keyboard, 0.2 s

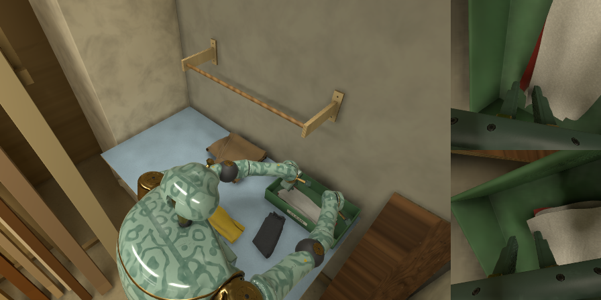R 476 1106 684, 32 91 28, -67 42 -61, 28. L 324 1107 850, 30 91 29, -67 42 -61, 22. Base. Camera 1158, -2 70 71, 100 2 0

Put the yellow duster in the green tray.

R> a3 r20 s3 k1 j1 L> a3 r20 s2 z6
